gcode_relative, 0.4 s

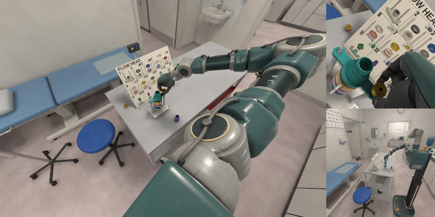R 400 -418 1024, 1 1 -100, 99 16 1, 8, tips 11 31 124, 16 64 125, 7 45 63, -10 42 56, -22 41 51. Base. Head -49 55. Camera 98 -59 1514, 37 -43 -82, -76 -65 0

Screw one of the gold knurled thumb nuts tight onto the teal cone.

G91 G1 X0.0 Y0.0 Z0.0 A0.1 B0.5 C-5.3 S0.0
M100 (thumb) 1.6 -0.3 -1.0
M100 (index) -0.4 1.3 0.9
